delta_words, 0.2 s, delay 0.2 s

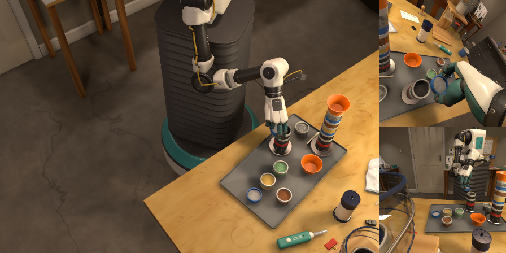R 274 1341 939, 0 100 0, 14 0 -99, 50, tips 15 15 124, 24 80 125, 6 80 125, -10 42 56, -22 42 51. Base. Camera 2257, -3 82 58, 100 3 0

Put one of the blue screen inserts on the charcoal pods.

R right 30 down 5 away 22 tipaway 0 close 15t501514498i499492499m500493499r500500500l501500500 B500500500
